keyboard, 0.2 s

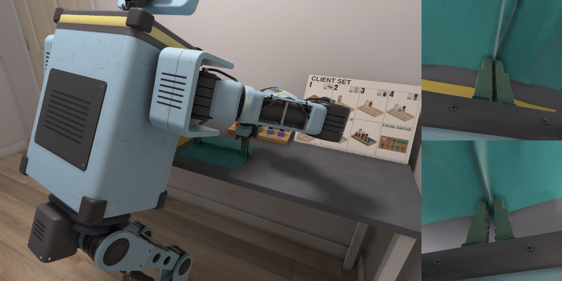R 139 493 879, 0 100 0, 44 0 90, 9. L -50 493 979, 1 100 0, -44 1 -90, 2. Base. Camera 1314, 0 45 89, 100 -1 0

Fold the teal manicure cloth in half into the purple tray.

R> r16 x3 L> r16 x2
